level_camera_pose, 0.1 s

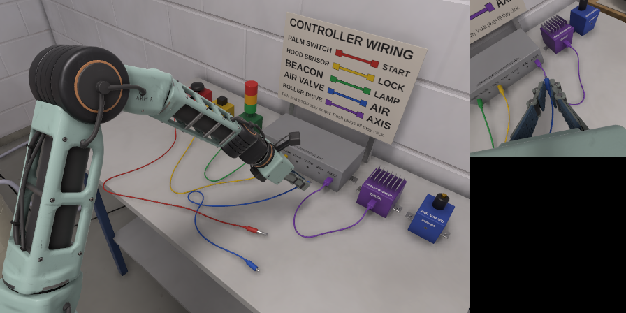R 177 641 651, 61 74 28, 43 -1 -90, 12. Base. Camera 755, 0 65 76, 100 0 0
R544660413561574528543499410012 B500500500

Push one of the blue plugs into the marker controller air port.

R550661419554574541561500421000
